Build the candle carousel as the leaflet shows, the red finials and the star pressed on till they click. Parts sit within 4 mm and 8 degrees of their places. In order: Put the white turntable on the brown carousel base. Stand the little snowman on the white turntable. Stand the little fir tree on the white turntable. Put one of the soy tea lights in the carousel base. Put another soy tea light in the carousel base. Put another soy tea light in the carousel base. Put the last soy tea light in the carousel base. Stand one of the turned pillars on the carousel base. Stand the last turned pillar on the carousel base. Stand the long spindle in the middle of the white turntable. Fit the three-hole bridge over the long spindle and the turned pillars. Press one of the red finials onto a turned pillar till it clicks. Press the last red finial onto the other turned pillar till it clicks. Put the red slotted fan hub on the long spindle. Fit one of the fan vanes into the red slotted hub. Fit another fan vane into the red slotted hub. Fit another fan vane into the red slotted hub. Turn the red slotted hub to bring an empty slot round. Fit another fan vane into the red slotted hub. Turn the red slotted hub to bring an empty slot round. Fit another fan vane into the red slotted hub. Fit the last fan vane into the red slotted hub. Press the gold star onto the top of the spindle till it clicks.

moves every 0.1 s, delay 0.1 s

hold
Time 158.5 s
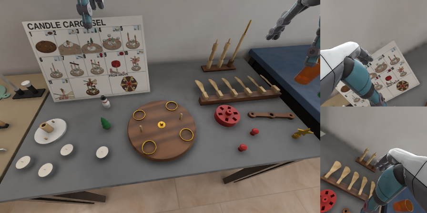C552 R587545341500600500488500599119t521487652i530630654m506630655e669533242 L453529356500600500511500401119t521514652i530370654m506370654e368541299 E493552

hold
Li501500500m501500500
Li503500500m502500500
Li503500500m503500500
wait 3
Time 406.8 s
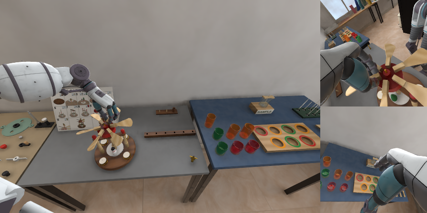C543 R636556326500600500531500595119t521486652i530630654m506630655e653495188 L429628371501599487404505527008t521456653i533427654m509428654e341547303 E518542

L500507500
L500505500
Li499510496m499510495
Lt502477491i498512495m499511494
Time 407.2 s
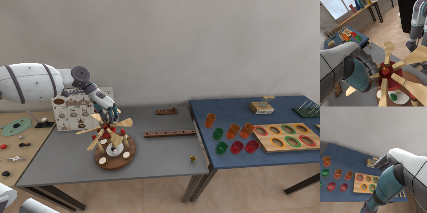C543 R636556326500600500531500595119t521486652i530630654m506630655e652495188 L429630372501599488404505527008t521456653i533427654m509428654e341546304 E518542

Lt503474490i498513495m499513494
Lt502479492i498510496m499510495
Lt501493498i500503499m500503499
Lt500501500i500499500m500499500
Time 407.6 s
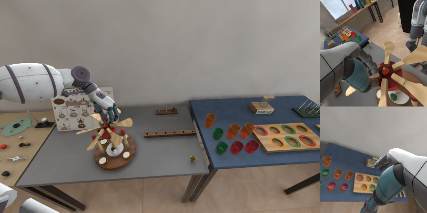C543 R636556326500600500531500595119t521486652i530630654m506630655e652495188 L429631371501599488404504527008t521456653i533428654m509428654e342546304 E518542

hold
Lt500501500i500499500
Lt500501500i500499500m500499500
Lt500504500i500497500m500497500
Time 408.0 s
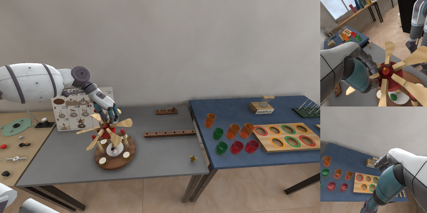C543 R636556326500600500531500595119t521486652i530630654m506630655e652495188 L429630371501599488404505527011t521458653i533426654m509426654e342547304 E518542

Li500496500
Lt500505500
Lt500505501i501496501
Lt499505502
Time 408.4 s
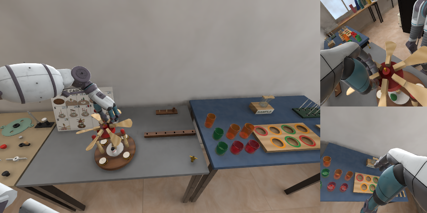C543 R636556326500600500531500595119t521486652i530630654m506630655e652495188 L429631371501599488404505527015t521459652i533424654m509423654e342547304 E518542

Lt499505502
hold
Lt499505501
hold
Lt499505501
L499499499
L499492499t498505501
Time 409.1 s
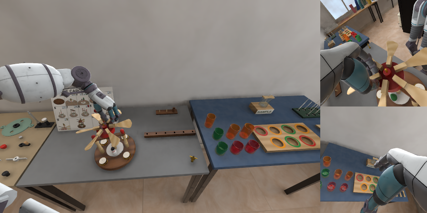C543 R636556326500600500531500595119t521486652i530630654m506630655e652495188 L429630371501599488404505527017t521460653i534423654m509423654e341547304 E518542

L503483499500501499500t500501500i500500501
L511475498501505499500t501497500i500502500
L522476495501509500500
L535485492501514500500
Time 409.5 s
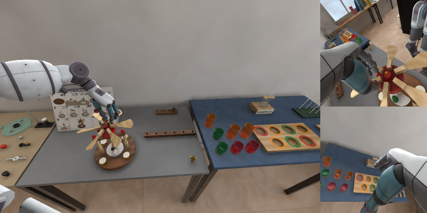C543 R636556325500600500531500595119t521486652i530630654m506630655e653495188 L430626371502599488404505528021t520464654i534421655m509423654e341546303 E518542

L544495490501517499500e520497531
L548505490501519499500
L548510490501519499500
L548515488501520498500
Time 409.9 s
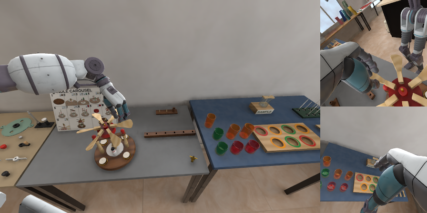C543 R636556325500600500531500595119t521486652i530630654m506630655e653495188 L445620367500599490412505548018t521461654i534423655m509423654e349545315 E518542

L548517488501519498500e535505538
L548519489501519498500e537505537
L548519490502519498500e541507536
L547522489501519498500e543510535
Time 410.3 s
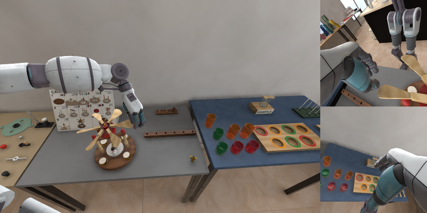C543 R636556326500600500531500595119t521486652i530630654m506630655e653495188 L468628362500600492432506573018t521461654i534423655m509423654e364547331 E518542

L548522489501519498500e546511534
L547524489501519498500e549514532
L548523490501519498500e551514529
L547524489501519498500e554515526
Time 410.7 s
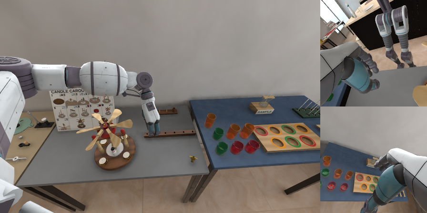C543 R636556325500600500531500595119t521486652i530630654m506630655e652495188 L488637357500600493456506590018t521461654i534423655m509423654e383552345 E518542

L548525488500519498500e556516523
L548524489501519497500e557516520
L548524489501519497500e558517517
L547524489500519498500e560518514
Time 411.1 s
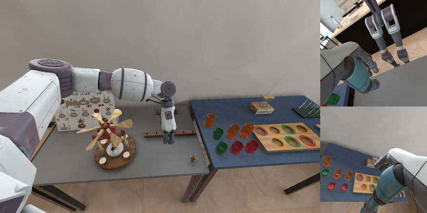C543 R636556326500600500531500595119t521486652i530630654m506630655e652494188 L506646353501600493479507598018t521461654i534423655m509423654e408559356 E518542

L547524489500519498500e562517510
L548525489501519498500e563517506
L547526489501519498500e564518502
L545527489500519498500e563518498
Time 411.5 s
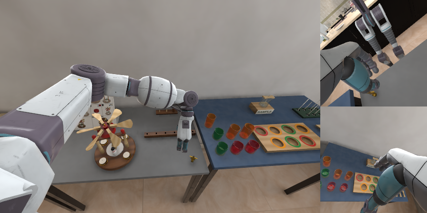C543 R636556326500600500531500595119t521486652i530630654m506630655e652494188 L528658348503600492512507599018t521461654i534423655m509423654e434566360 E518542

L539525491500516498500e555517495
L526522494500510499500e538514495
L513515497501505500500
L504507499
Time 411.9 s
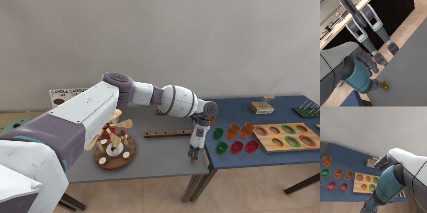C543 R636556326500600500531500595119t521486652i530630654m506630655e652494188 L544669344503599490534508594018t521461654i534423655m509423654e456574358 E518542

L500501501501500499500
hold
hold
L500505500500501500500
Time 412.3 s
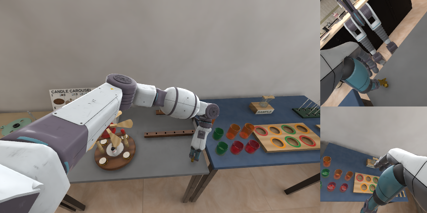C543 R636556326500600500531500595119t521486652i530630654m506630655e653495188 L546670344503600491535507593018t521461654i534423655m509423654e458575358 E518542

L500511500
L499519499
L499522500
L499520499
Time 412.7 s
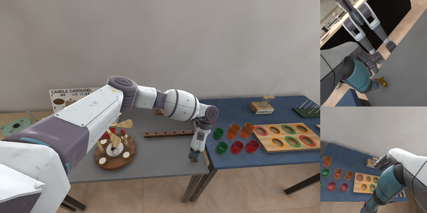C543 R636556326500600500531500595119t521486652i530630654m506630655e652495188 L545675344503600491536507593018t521461654i534423655m509423654e459577357 E518542

L500514500e505505498
hold
L500502500
hold
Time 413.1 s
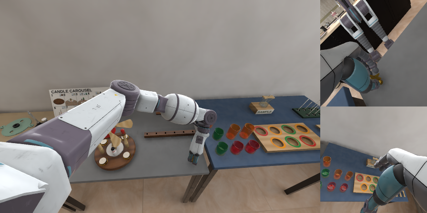C543 R636556325500600500531500595119t521486652i530630654m506630655e653495188 L545681344503600491536507593018t521461654i534423655m509423654e461580356 E518542

Lt500495500i500504500m500503500
L500500500t500494500i500505500m500505500
Lt500494499i500505500m500505500
Lt500494500i500505500m500505500
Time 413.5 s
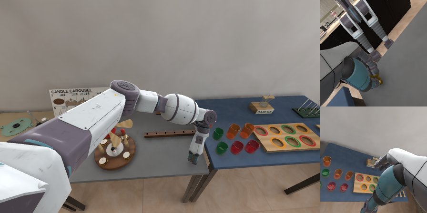C543 R636556326500600500531500595119t521486652i530630654m506630655e653495188 L545681344503600491536507593010t521457654i534427655m509426655e461580356 E518542

Lt500495500i500505500m500505500
Lt500496500i500506500m500505500
Lt500499500i500505500m500505500
Lt501490497i499504498m500503498
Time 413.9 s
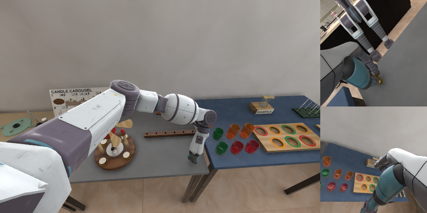C543 R636556326500600500531500595119t521486652i530630654m506630655e652495188 L545681344503600491536507593001t521453654i534432655m509431655e460580356 E518542

Lt502481493i498506497m499506496
Lt503473489i497509495m499509494
L500497500t503476490
L500491500t503477491i497512495m499511495
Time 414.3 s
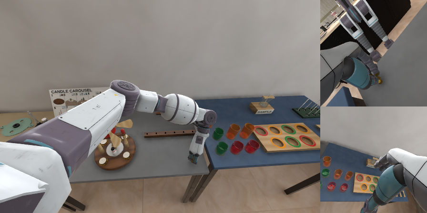C543 R636556325500600500531500595119t521486652i530630654m506630655e652495188 L545681344503600491536507593000t521450653i534432655m509431654e460580356 E518542

L500487500
L500486500
L500489500
hold
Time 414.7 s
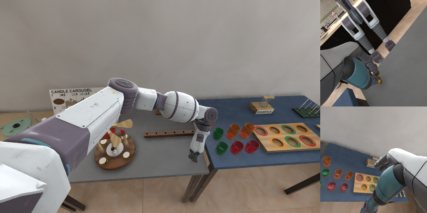C543 R636556326500600500531500595119t521486652i530630654m506630655e653495188 L545677344503600491536507593000t521450653i533432654m509432654e459578356 E518542

L500499500
hold
hold
L494494501
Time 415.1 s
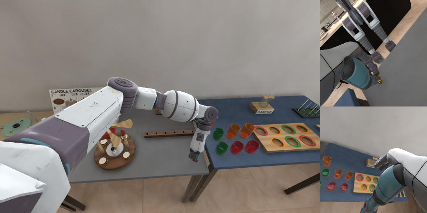C543 R636556325500600500531500595119t521486652i530630654m506630655e652495188 L545675344503600491536507593000t521450653i533432654m509432654e459578357 E518542

L486487502500498500500e484489505
L473479505500496500500e467483507
L461474506499494500500e453481506
L452471507499493500500e443480504
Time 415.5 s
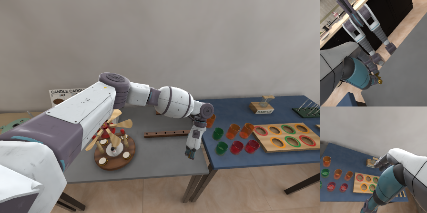C543 R636556325500600500531500595119t521486652i530630654m506630655e652495188 L537669345503600492533507594000t521450653i533432654m509432654e451574358 E518542

L450470507499492500500e441480501
L450471507499492500500e442480497
L451472507499493500500e443481494
L451471507499493500500e445481491
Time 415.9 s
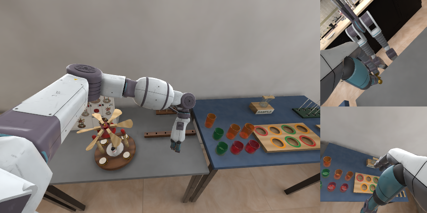C543 R636556326500600500531500595119t521486652i530630654m506630655e653495188 L517656348505600492522507597000t521450653i533432654m509432654e427565359 E518542

L450473506499492501500e446483488
L450472508499492501500e447482485
L450472508499492501500e448482482
L450472507499492500500e449483479
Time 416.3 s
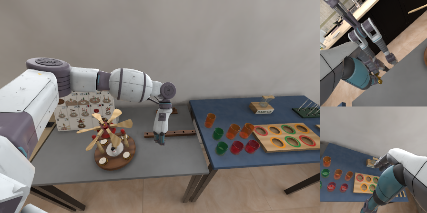C543 R636556326500600500531500595119t521486652i530630654m506630655e653495188 L496644351506600492511507599000t521450653i533432654m509432654e403557354 E518542

L450472507499493500500e451484477
L450472508499493501500e454485475
L451473507499493501500e456487473
L450473508500492501500t502478492e457487470
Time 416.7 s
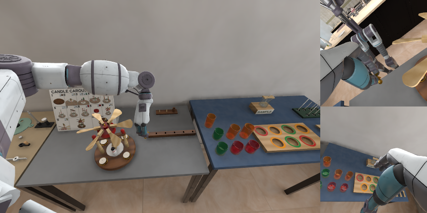C543 R636556326500600500531500595119t521486652i530630654m506630655e653495188 L475632354507599492499508600000t521450653i533432654m509432654e382550345 E518542

L450474507500492501500e459489469
L450473507499493500500e462490468
L450474507499493500500e466492468
L449474508500492501500e467492466
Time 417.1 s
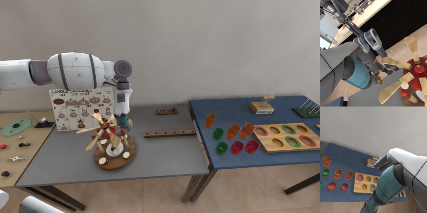C543 R636556325500600500531500595119t521486652i530630654m506630655e653495188 L454621357509599493488508599000t521450653i533432654m509432654e364545331 E518542

L449477507500492501500e471494467
L451482507499493501500
L455487507499493501500
L469498505500495501500
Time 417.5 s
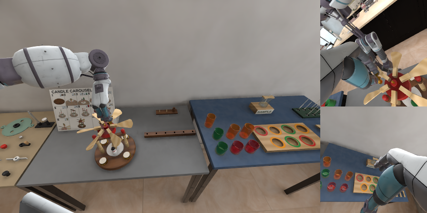C543 R636556326500600500531500595119t521486652i530630654m506630655e653495188 L433612361509599494477508597000t521450653i533432654m509432654e351543317 E518542

L483505503
L495505502500499501500
hold
L501500500
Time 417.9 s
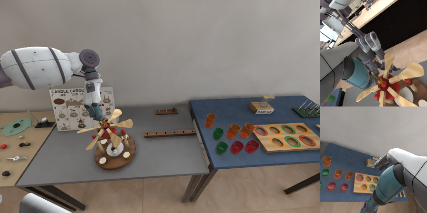C543 R636556326500600500531500595119t521486652i530630654m506630655e653495188 L426613362509599494473508596000t521450653i533432654m509432654e347543312 E518542

hold
hold
hold
L500504500
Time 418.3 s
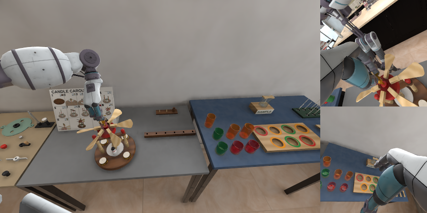C543 R636556326500600500531500595119t521486652i530630654m506630655e653495188 L426613362509599494473508596000t521450653i533432654m509432654e347543312 E518542

L501509499500499499500
L501511499
L500510500500499499500
L499508500
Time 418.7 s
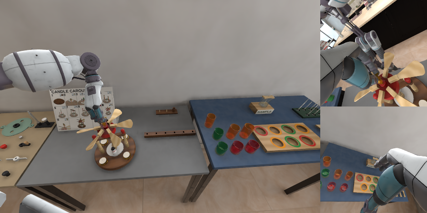C543 R636556326500600500531500595119t521486652i530630654m506630655e652495188 L426616361510599494472508596000t521450653i533432654m509432654e346544312 E518542

L500508500
L500505500
hold
hold
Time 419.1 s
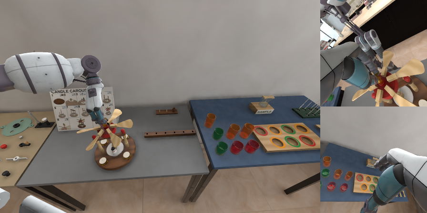C543 R636556326500600500531500595119t521486652i530630654m506630655e652495188 L426619362510599494472508596000t521450653i533432654m509432654e347545312 E518542

L500501500
L500502500
L500503500
L500504500
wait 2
L499502501
L499500501
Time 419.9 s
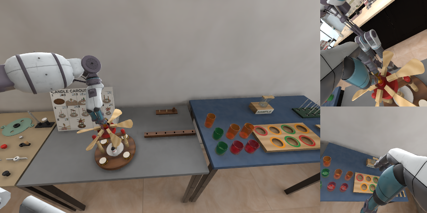C543 R636556326500600500531500595119t521486652i530630654m506630655e652495188 L426619362510599494472508596000t521450653i533432654m509432654e346545312 E518542

L500498501
L500496500
hold
hold
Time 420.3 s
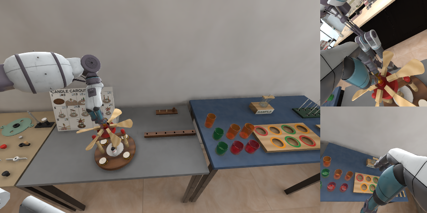C543 R636556326500600500531500595119t521486652i530630654m506630655e653495188 L426618361510599494472508596000t521450653i533432654m509432654e347545311 E518542

hold
hold
L500502501
L500504501t501483494i499509497m499509496
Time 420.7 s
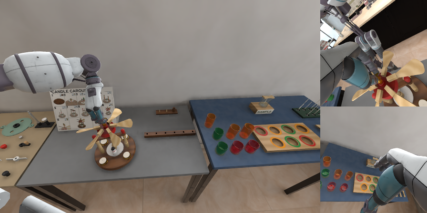C543 R636556326500600500531500595119t521486652i530630654m506630655e653495188 L426618362510599494472508596000t521450653i533432654m509432654e346545312 E518542

Lt500494498i500503499m500503499
Lt500501500i500499500m500499500
hold
Li499499500m500499500
